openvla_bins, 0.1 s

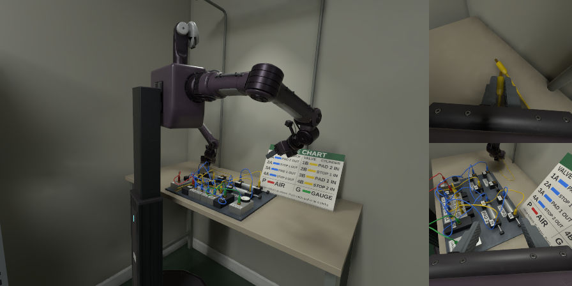R 282 54 1013, -38 42 83, 87 -14 47, 70. L -64 169 1732, -15 45 88, 99 1 16, 12. Base. Camera 1339, 4 -99 -16

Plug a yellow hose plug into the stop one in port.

128 128 128 128 128 128 161 131 116 119 118 127 127 0 128 128 128
